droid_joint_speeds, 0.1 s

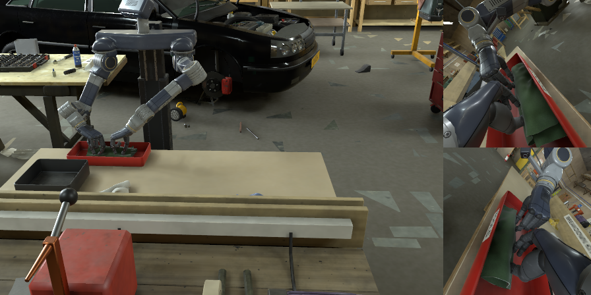R joints 42 38 -48 83 65 -82 -65, 525 -160 850, 16 8 -98, 26 96 12, 20, tips 15 29 124, 24 64 125, 6 65 125, -9 41 66, -21 39 60. L joints 15 91 -122 71 -31 28 105, 525 -54 851, 13 -12 -98, 0 99 -12, 10, tips 16 -29 125, 15 -64 125, 6 -44 74, -10 -40 66, -22 -39 60. Torso joints 559. Base. Camera 2356 537 1744, -90 -5 -43, -5 100 -1

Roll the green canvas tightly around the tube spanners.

[0.00, 0.02, 0.03, -0.07, 0.07, -0.04, -0.03, 0.78, 0.000, 0.000, 0.000, 0.000, 0.000, 0.000, 0.000, 0.000, 0.000, 0.000, 0.000, 0.000, 0.000, 0.000, 0.000, 0.02, -0.07, 0.05, -0.05, 0.03, 0.07, -0.06, 0.89, 0.000, 0.000, 0.000, 0.000, 0.000, 0.000, 0.000, 0.000, 0.000, 0.000, 0.000, 0.000, 0.000, 0.000, 0.000, 0.000, 0.000, 0.000, 0.00]
